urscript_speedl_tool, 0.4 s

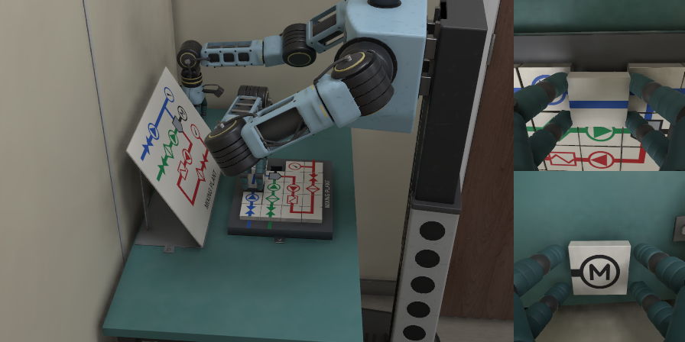R -190 991 1719, 0 100 0, -16 0 -99, 53, tips 18 -35 131, 19 35 131, -19 35 131, -19 -34 131. L -13 967 1399, 0 100 -5, 12 5 99, 43, tips 19 29 131, 19 -30 131, -19 -30 131, -19 29 131. Base. Camera 1808, 0 56 83, 100 1 0

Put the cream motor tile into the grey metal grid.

speedl(in_tool([0.001, 0.001, 0.000, 0.00, 0.00, 0.00]), a=5) # right
rq_move(133) # right
set_thumb([0.000, 0.000, 0.000]) # right
set_index([0.000, 0.000, 0.000]) # right
set_middle([0.000, 0.000, 0.000]) # right
set_ring([0.000, 0.000, 0.000]) # right
speedl(in_tool([0.001, 0.001, 0.012, 0.00, 0.00, 0.00]), a=5) # left
rq_move(191) # left
set_thumb([0.000, 0.000, 0.000]) # left
set_index([0.000, 0.000, 0.000]) # left
set_middle([0.000, 0.000, 0.000]) # left
set_ring([0.000, 0.000, 0.000]) # left
set_base([0.000, 0.000, 0.000])
